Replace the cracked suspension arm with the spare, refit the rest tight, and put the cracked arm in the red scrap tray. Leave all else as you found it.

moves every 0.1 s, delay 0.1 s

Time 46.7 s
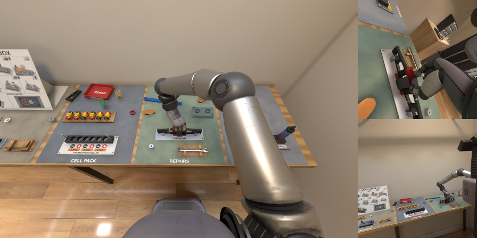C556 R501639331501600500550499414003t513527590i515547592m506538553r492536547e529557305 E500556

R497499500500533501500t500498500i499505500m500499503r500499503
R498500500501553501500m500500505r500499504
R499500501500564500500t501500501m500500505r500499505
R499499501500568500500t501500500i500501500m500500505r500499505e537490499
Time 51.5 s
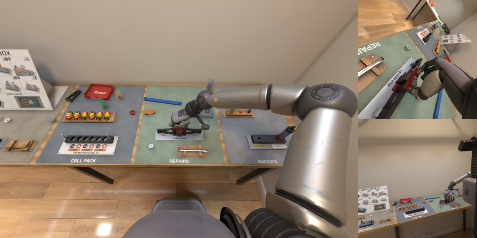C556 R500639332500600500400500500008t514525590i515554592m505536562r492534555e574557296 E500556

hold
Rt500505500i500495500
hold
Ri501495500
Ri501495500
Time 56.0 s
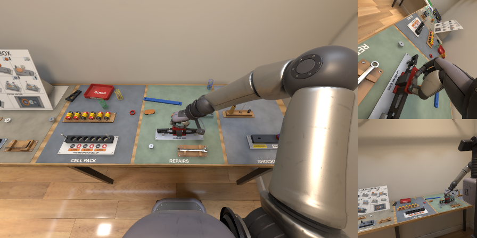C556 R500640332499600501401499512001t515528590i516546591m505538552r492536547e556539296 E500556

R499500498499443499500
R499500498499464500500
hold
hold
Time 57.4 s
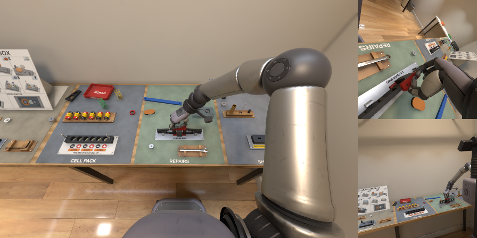C556 R499639332500600500402500481007t515524590i515550592m505538552r492536547e549541299 E500556

R501499499500567500500t500501500i500503500m500500506r500498505
R502499499500567499500m500500505r500498506
R502500499500567499500m500500505
R503500499500567499500e525526504
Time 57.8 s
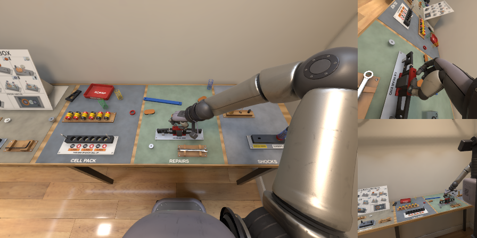C556 R499639332499600500416500555008t514525591i515554592m505537558r492534553e560539295 E500556

R503499500500568499500r500500502
R503498500500568499500m500500502e485520515
R501498500501568499500
R501499499501568499500
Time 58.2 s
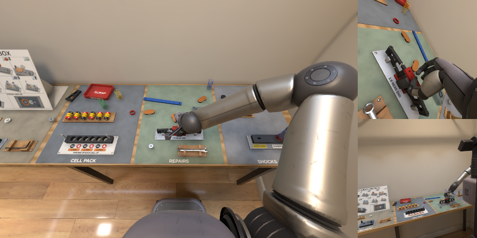C556 R500639332499600499480501598008t514525591i515554592m505537562r492534555e564546297 E500556

R500499498501567499500
R500499498501567498500
R500499498500567498500
R499500498500568499500e466522510
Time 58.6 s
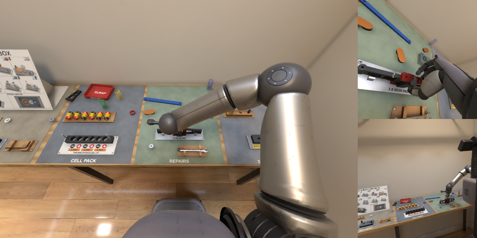C556 R501639332499600500555501584008t514525591i515554592m505537562r492534555e551550303 E500556

R499500497500568499500
R499500497500568499500
R499499497500567499500
R498499498500567500500
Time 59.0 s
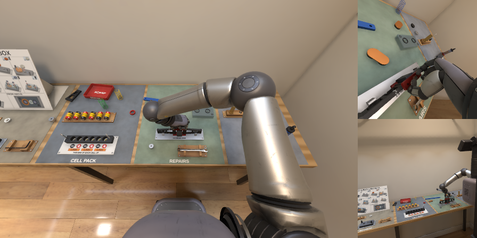C556 R501639331500600500598500520008t514525591i515554592m505537562r492534555e540557306 E500556

R498499498500567500500
R498499499500567500500
R499499499500567500500
R499499499500567500500
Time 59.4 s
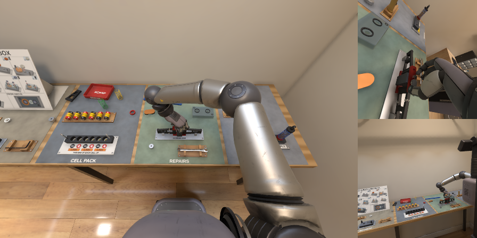C556 R500639331500600500584500445008t514525591i515554592m505537562r492534555e536565307 E500556

R499500499500568499500
R499500500499568499500
R499499501499568500500
R500499500500567500500
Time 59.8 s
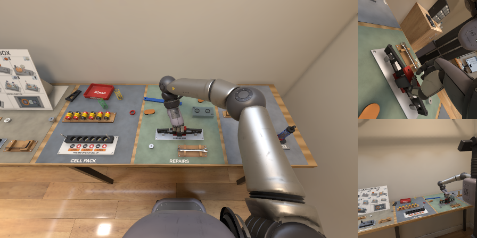C556 R500639331500600500520500402008t514525591i515554592m505537562r492534555e542570307 E500556

R499499500500567500500
R500499500500568500500
R499499500499568500500
R500498500499564500500
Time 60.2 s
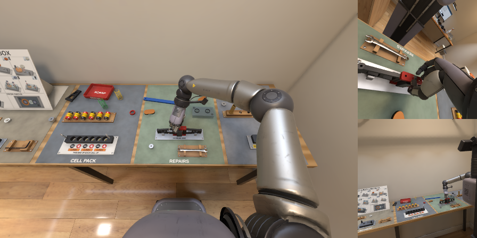C556 R500639331500600501445501416008t514525591i515554592m505537562r492534555e557569305 E500556

R499498500499546501500
hold
hold
R499499500500503500500
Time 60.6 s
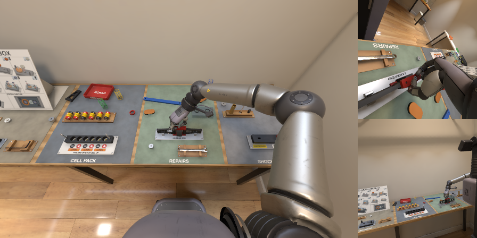C556 R499639332500600500412499452008t514525591i515554592m505537562r492534555e569566301 E500556

R499499499
hold
hold
hold
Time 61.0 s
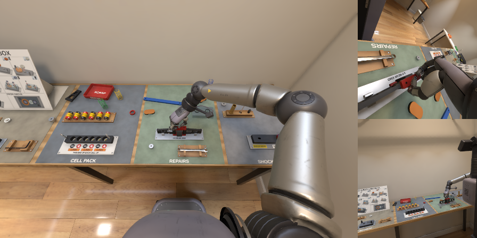C556 R500639331500600499411499454008t514525591i515554592m505537562r492534555e570566300 E500556

Rt500505500i500495500
hold
Rt500504500i500495500
Rt500497500i501495500
Ri501495500
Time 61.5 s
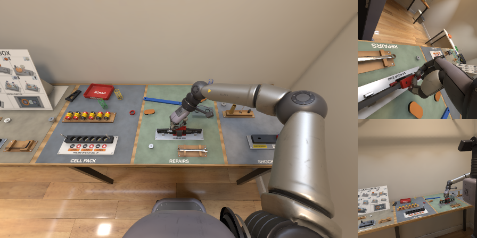C556 R500638332500600500411499454003t514528591i515549592m505537562r492534555e570566300 E500556

Ri501495500
Rt500500499i500499499
Rt500504499i500498498m500500499r500500499
Rt500504498i500498497m500500497r500500497
Rt500504499i500497498
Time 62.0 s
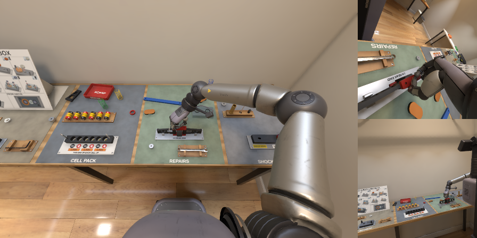C556 R499638331500600500411500454003t514526590i516546592m505537562r492534555e570566300 E500556

Ri501496498m500500497
Rm500500497r500500498
Rr500500498
R500500500501499499500m500500497
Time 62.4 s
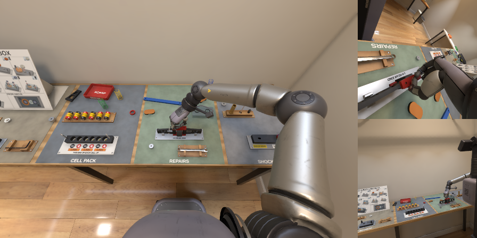C556 R499638331500600500411500454002t514527590i516546591m505537558r492534552e570566300 E500556

R500501500501487499500r500501498
R500501499501465499500
R499501499500446500500
R499501499500434500500
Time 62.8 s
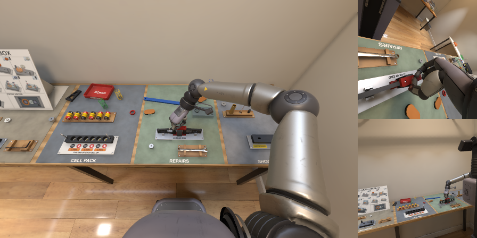C556 R500639332501600501424501435002t514528590i516546591m505537556r492535549e567567302 E500556

R500501499499430500500
R500500499499429500500
R500501499499428499500
R500501499499428499500
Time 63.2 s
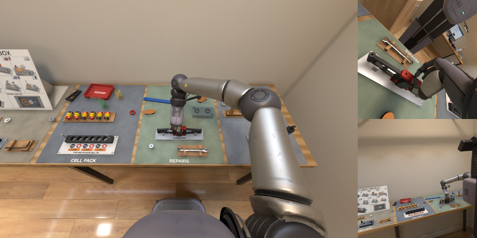C556 R500638331500600501493501400002t515528590i516546591m505537556r492535549e551570307 E500556

R500500500500428499500
R500500500500429499500
R500500500499428499500
R499501500499428499500
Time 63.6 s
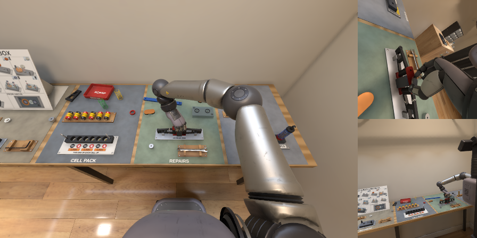C556 R500638331500600501568501427002t514528590i516546591m505537556r492535549e539568308 E500556

R499501501499428499500
R499501501500428499500
R499501501500428500500
R499501500500428500500
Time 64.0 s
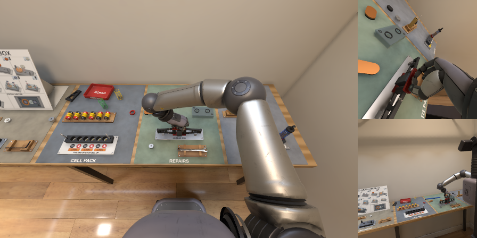C556 R501638331500600501600500500002t514528590i516546591m505537556r492535549e537562307 E500556

R498501500499428499500
R498501500499428499500
R498501500499428499500
R498501500499428500500e543484488
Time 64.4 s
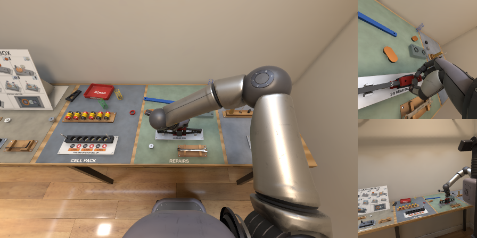C556 R501638332500600501568499573002t514527590i516546591m505537556r492535549e544553305 E500556

R498501499499428500500
R498501499500428500500
R498501498500428499500
R498501498500428499500t502504499i500497499m500500499r500501499
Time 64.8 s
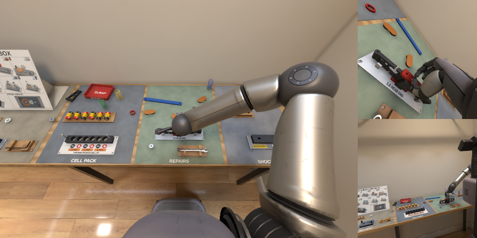C556 R500639333500600500493500600002t514527590i516546591m505537556r492535549e559548300 E500556

R498501498500427500500
R498501498500427500500
R498501498500428500500
R499501498500428500500
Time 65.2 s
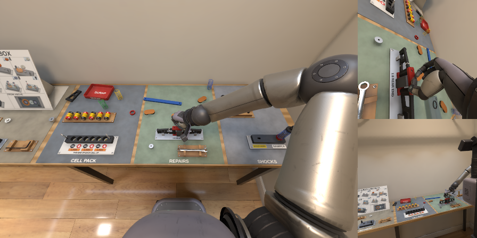C556 R499639332500600501422500562002t515526590i516546591m505537555r492536548e564541295 E500556

R500500498499441500500e464494507
R501498498499462499500
R501496499
R500494499
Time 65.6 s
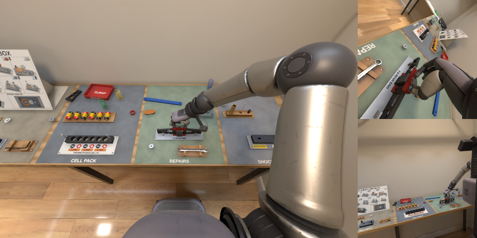C556 R500638332500600501400500506002t515527590i516545591m505537555r492536548e553537296 E500556

R500493499
R500492499
hold
R499496499
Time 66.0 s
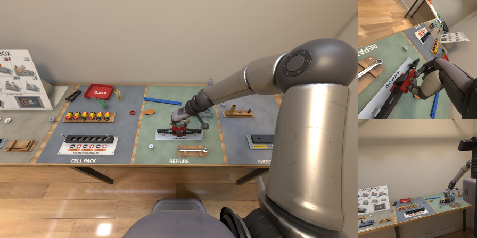C556 R500636332501600501400501503002t515527590i516546592m505537555r492536548e551536296 E500556

hold
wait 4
R499499499
R497498497
R493496491
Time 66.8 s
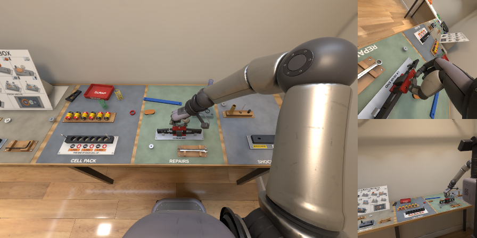C556 R500636332501600501400501503002t515527590i516546592m505537555r492536548e551535295 E500556

R487496484500499501500
R481498476
R476501470
R474507468499499500500
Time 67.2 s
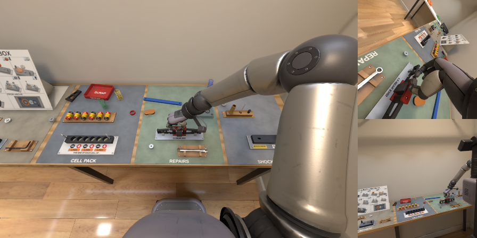C556 R495635326500600501400500503002t515527590i516546592m505537555r492536548e551534295 E500556

R475514469499498500500
R478523473t499504498
R482529478500498500500
R488534485
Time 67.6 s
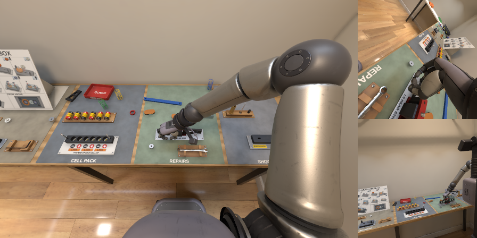C556 R488640317500600500400500501002t515527590i516546592m505537555r492536548e550536296 E500556

R493535491
R497532496
R498527498
R499520499
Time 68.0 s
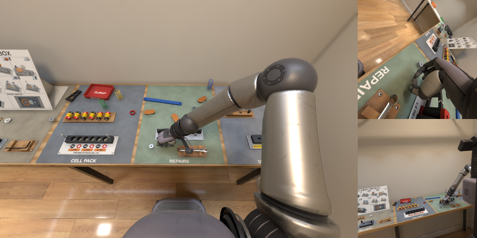C556 R485652314500600500400500500002t514527590i516546592m505537555r492536548e550547302 E500556

R499514499
R499508499
hold
hold
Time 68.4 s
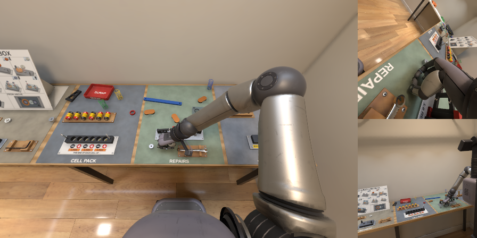C556 R485656314500600500400500500002t514527590i516546592m505537555r492536548e551553304 E500556

R500501499
hold
hold
Rt500502499i500498499
Rt500500501i500499500
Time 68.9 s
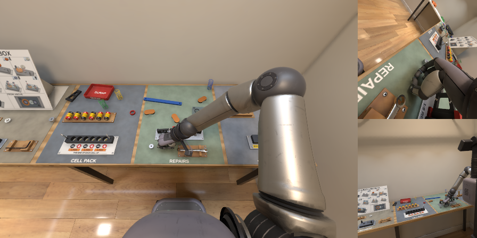C556 R485656314500600500400500500002t514527590i516546592m505537555r492536548e551553304 E500556

Rt500498500i500501500
Rt500497500i500503500
Rt500495500i499505500
Ri499508500m500500502r500499502
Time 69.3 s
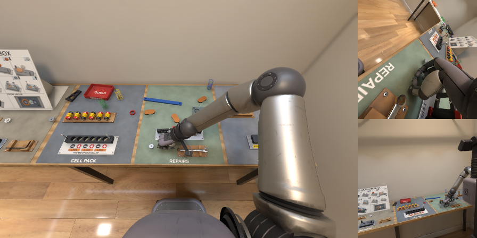C556 R485657314500600500400500500003t514526590i516547592m505537555r492536548e551553304 E500556

Rt500499500m500500505r500499504
Rm500500505r500499505
R499498500m500500505r500499504
R499497500r500499503
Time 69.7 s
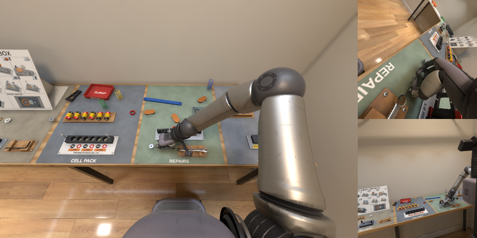C556 R485657314500600500400500500010t514523590i515554592m505537559r492535552e551554304 E500556

R499491499m500500502
R500483499r500500502
R500471500m500500501r500500501
R502460502
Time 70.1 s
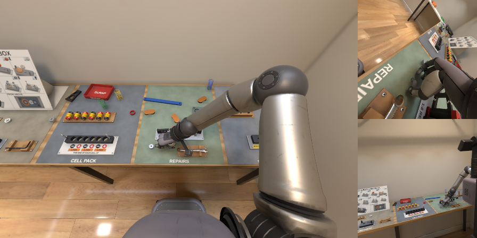C556 R485654313500600500400500500010t514524590i515555592m505537561r492534555e551551303 E500556

R506454507e494455479
R512453515e495456476
R519459523e497464478
R525468530e500476483
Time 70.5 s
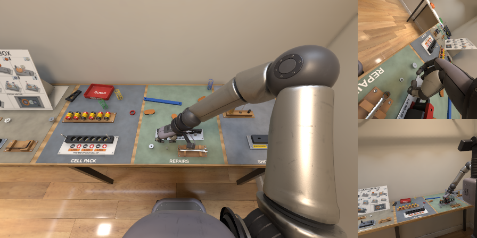C556 R487640316500600500400500500010t514524590i515555592m505536562r492534555e550538297 E500556

R528478533e502487490
R528487533
R524493527
R516497519
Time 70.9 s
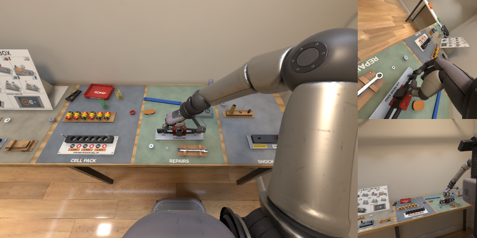C556 R496631326500600500400500500010t514524590i515555592m505536562r492534555e550531293 E500556

R509499510
R503499504
hold
hold
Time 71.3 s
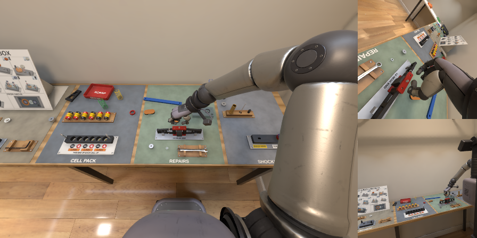C556 R500631331500600500400500500010t514524590i515555592m505536562r492534555e551532293 E500556

hold
Rt501498504i500503505m500500504
Rt501489511i500514512m499504519
Rt501476514i502526513m499524537
Rt499472510i504529507m499544537
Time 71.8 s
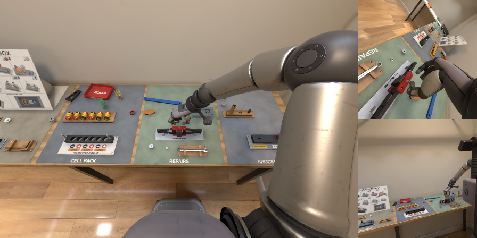C556 R500631331500600500400500500020t515518597i514563601m505537573r492534555e551532293 E500556

Rt498477503i504518501m500545524
Ri504507500m502534508
Rt499493499i503504499m501517501
hold
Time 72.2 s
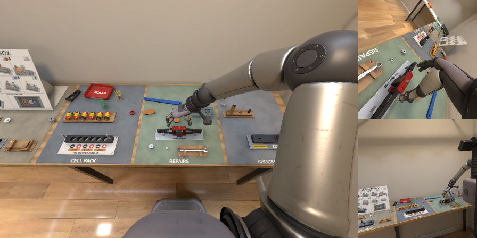C556 R500631331500600500400500500081t513492604i519587605m505585606r492534555e551532293 E500556

hold
Ri500501500
hold
hold
hold
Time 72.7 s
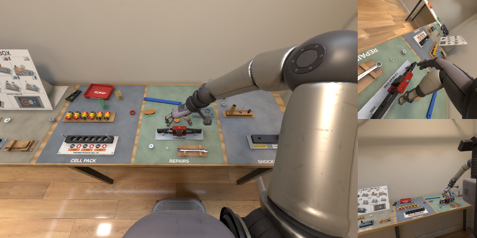C556 R500631331500600500400500500081t513489603i520590604m505589605r492534555e551532293 E500556

R499501500t500505501i500495501m500495500
R500503500
R500509500m500499500
R500515500i500499500m500499500
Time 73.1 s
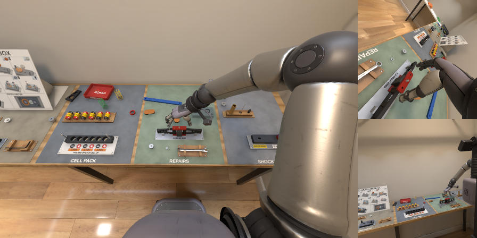C556 R500631331500600500400500500079t513494604i520585605m505585605r492534555e551532293 E500556

R499518499m500499500
R499517499
R499512499
hold
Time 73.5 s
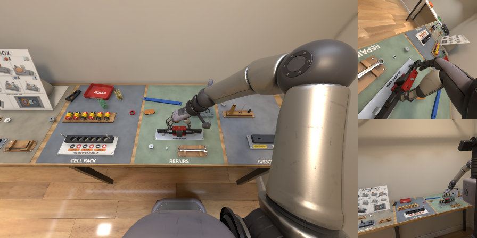C556 R500637331500600500400500500078t513494604i520584605m505585605r492534555e552536296 E500556

hold
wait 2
Rt500506500i500494500m500495500
hold
R499500500t500506500i500495500m500495500
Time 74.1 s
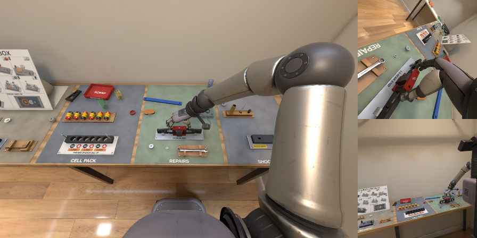C556 R500638331500600500400500500076t513495604i520583605m505584605r492534555e552538297 E500556

Rt499506500i500495500m500495500
Rt499506500i500495500m500495500
Rt500506500i500495500m500495500
Rt500501500i500501500m500499500
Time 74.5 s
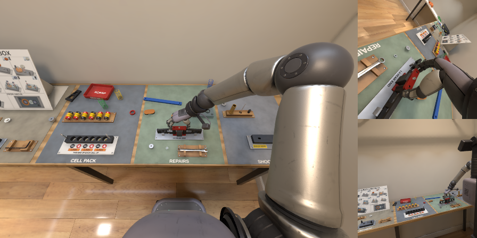C556 R500638332500600500400500500062t512502604i520576605m505577605r492534555e552538297 E500556

Rt500507501i500497501m500498500
Rt500513500i499494500m500496499r500500498
Rt501517499i499491500m500493499
Rt501516499r500500497
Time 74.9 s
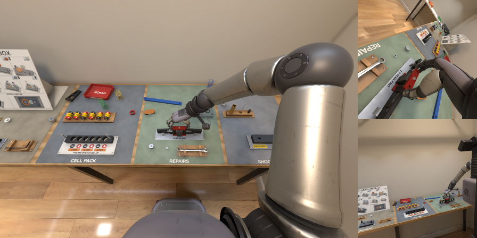C556 R500638332500600500400500500061t512503605i520576606m505577605r492534555e552538297 E500556

hold
Rm500493500r500500498
Rr500500498
hold
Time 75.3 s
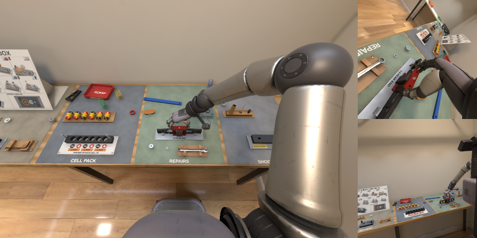C556 R500638332500600500400500500060t513504604i520576605m505576605r492534552e552538297 E500556

Rr500500498
hold
R500499499r500500498
R500498499
R500495499
R499493499r500501499
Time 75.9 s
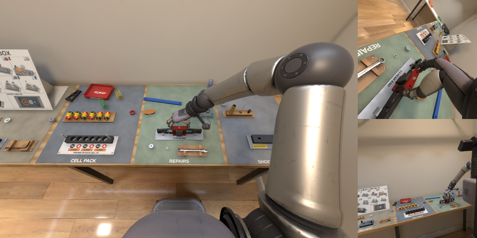C556 R500638332500600500400500500060t513504604i520576605m505576605r492534549e552538297 E500556

R499489499
R498487500
R493485504
R486487510r500501499
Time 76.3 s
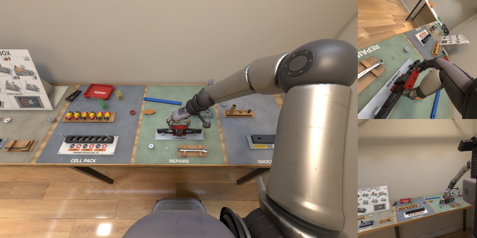C556 R500635332500600500400500500060t513504604i520576605m505576605r492535548e552536295 E500556

R476490519
R467495526e466508509
R461500531
R457504532
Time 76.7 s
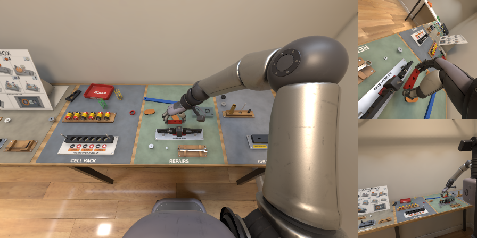C556 R494632337500600500400500500059t513504604i520576605m505576605r492536547e545536296 E500556

R458512530
R461520527
R467529522
R473535517501501500500
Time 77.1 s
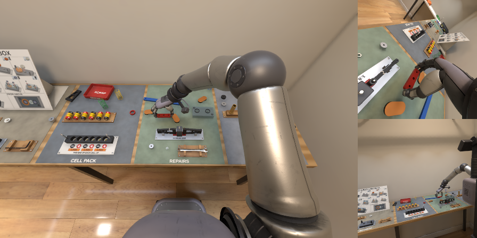C556 R481635347500600499400500500059t513504604i520576605m505576605r492536547e532545301 E500556

R482537510
R490535505
R496528502
R498521500
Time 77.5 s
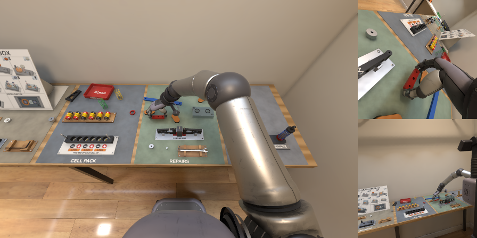C556 R473647352500600500400500501059t513504604i520576605m505576605r492536547e526558304 E500556

R499513500
hold
R500502499
hold
